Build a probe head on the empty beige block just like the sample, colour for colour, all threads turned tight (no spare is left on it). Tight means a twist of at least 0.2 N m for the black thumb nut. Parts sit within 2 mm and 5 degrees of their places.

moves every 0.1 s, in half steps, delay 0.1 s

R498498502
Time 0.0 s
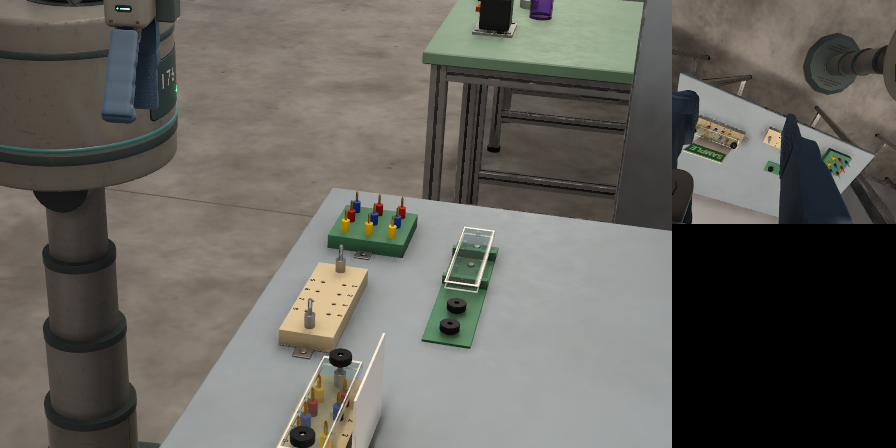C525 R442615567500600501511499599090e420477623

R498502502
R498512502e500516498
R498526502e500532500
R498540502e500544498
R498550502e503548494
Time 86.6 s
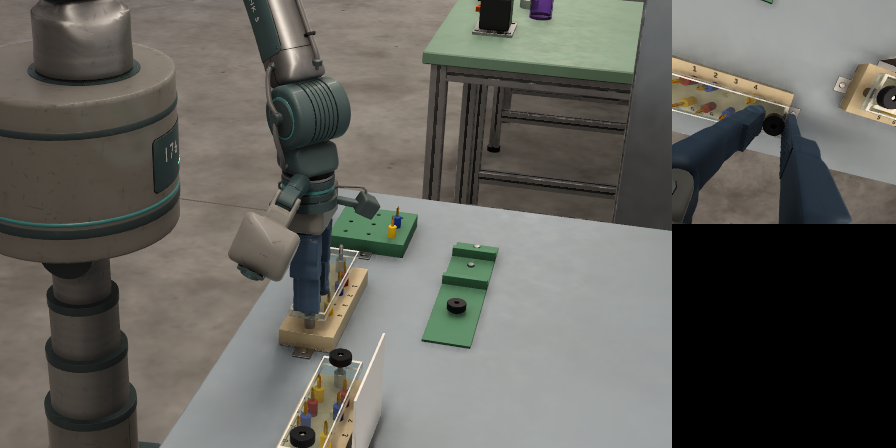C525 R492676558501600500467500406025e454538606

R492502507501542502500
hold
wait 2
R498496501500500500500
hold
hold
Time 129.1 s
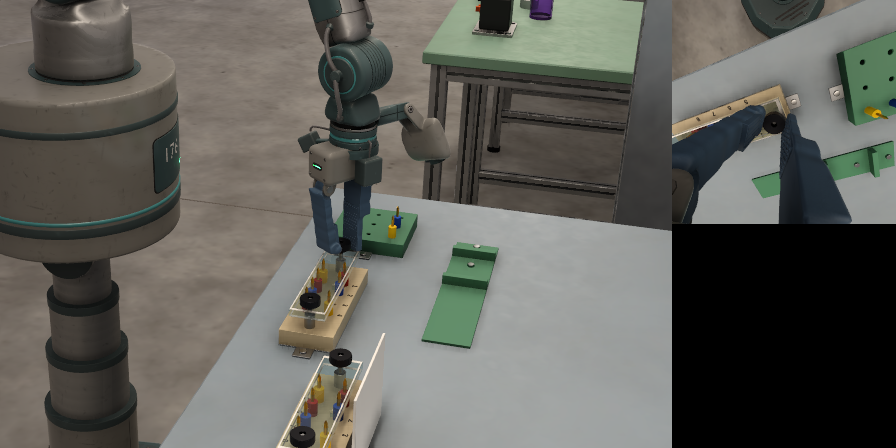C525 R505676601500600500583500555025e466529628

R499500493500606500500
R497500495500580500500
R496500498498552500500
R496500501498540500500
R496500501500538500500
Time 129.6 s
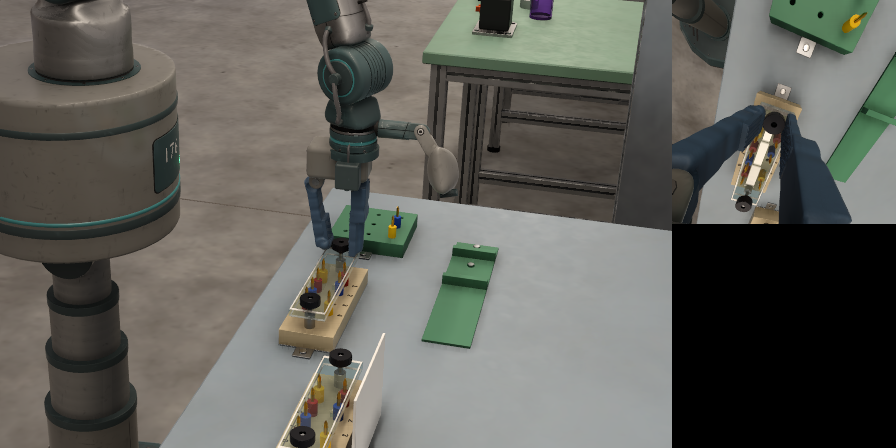C525 R505676599500600500598500478025e466530627

R496500501500536500500
R496500500500540500500
R493500499500566500500
R491500496500594500500
R488500497500608500500
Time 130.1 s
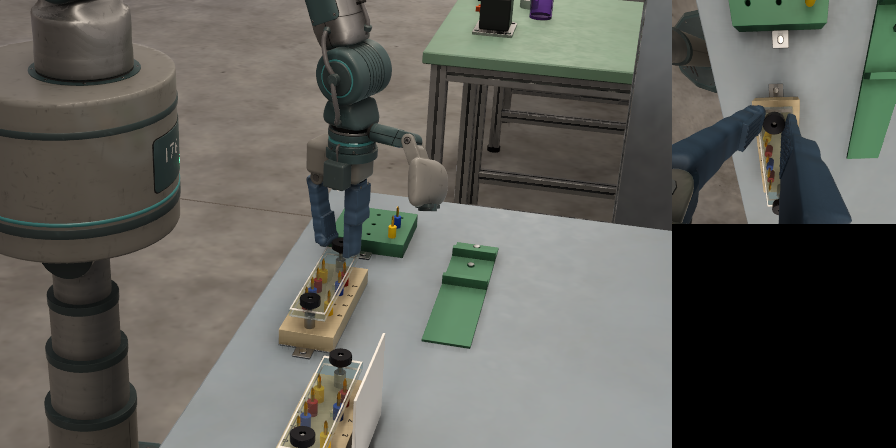C525 R505676598500600500579500439025e465530627

R487500499500610500500
R486500501500610500500
R486500504500608500500
R487500505500592500500
R491500507502570500500
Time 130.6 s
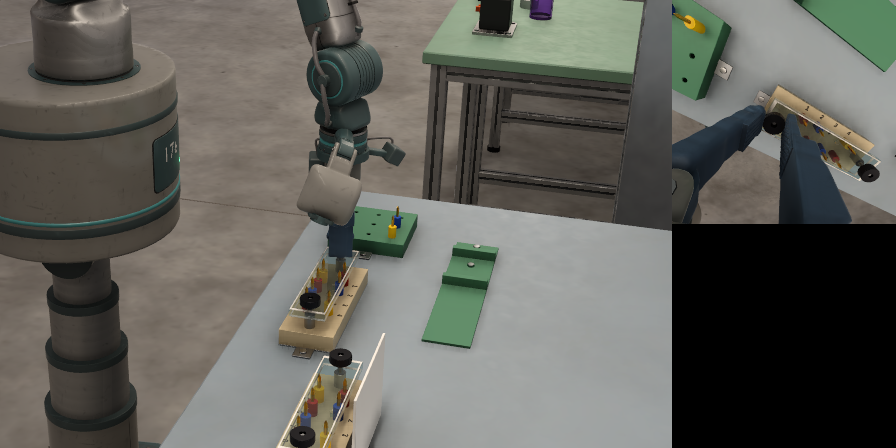C525 R502676597500600500491500400025e464529626

R493500506502540500500
hold
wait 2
R499496503500500500500
hold
hold
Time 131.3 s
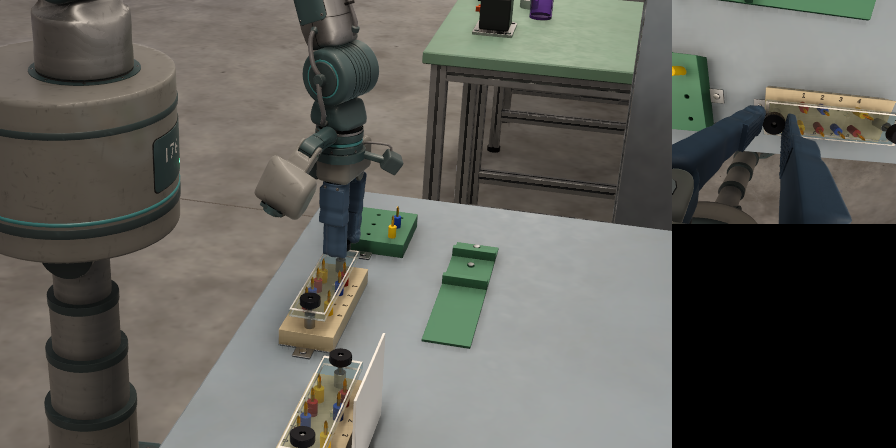C525 R501676597500600500458500409025e464529626

hold
R499498503500500500510
R498498501500500500508
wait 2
R499496503500492500500
R502492499500474500500
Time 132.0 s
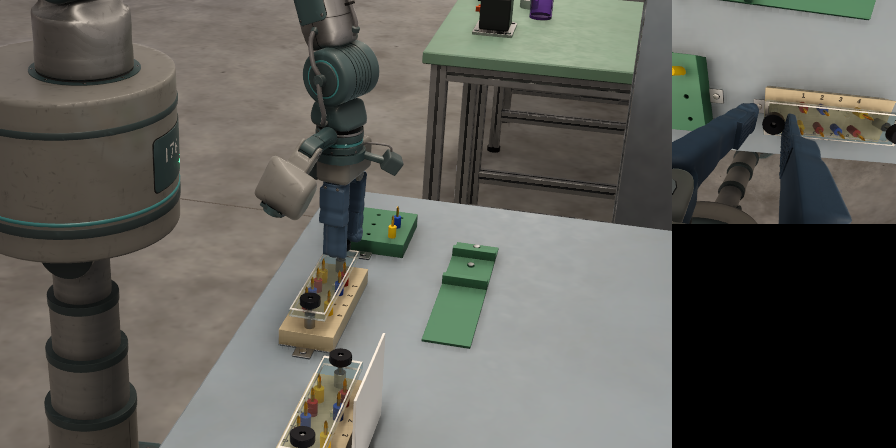C525 R501676597500600500458500409033e464529625

R505490498500448500500
R508492497500418500500
R511496502498398500500
R512498505498390500500
R513498508500388500500
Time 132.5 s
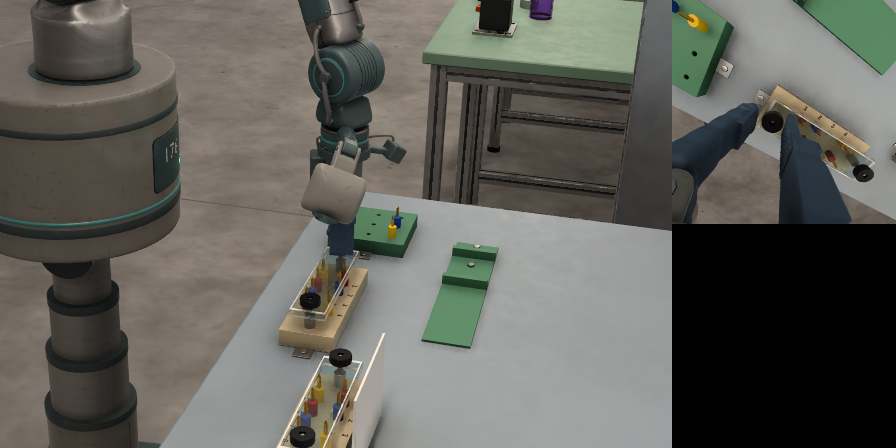C525 R503675597500600500514500401033e464529626

R509496510500388500500
R507496511500388500500
R506498514500388500500
R504498517500388500500
R500498517500388500500
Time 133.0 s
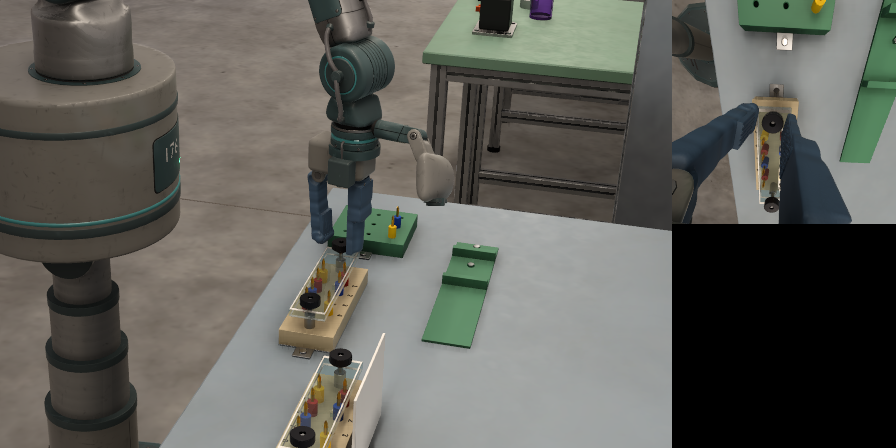C525 R506675599499600500593501462033e466529627

R497496517500388500500
R493496516500388500500
R490498514500388500500
R489498513500390500500
R487496510500390500500
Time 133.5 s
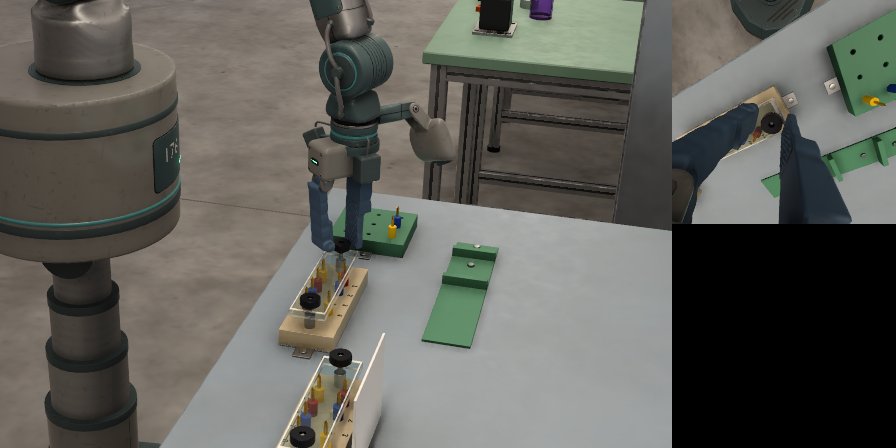C525 R505675603500600500579500561033e466528629

R485496507500388500500
R485498506500388500500
R484498503501388502500
R484498499500388502500
R484498496500388502500
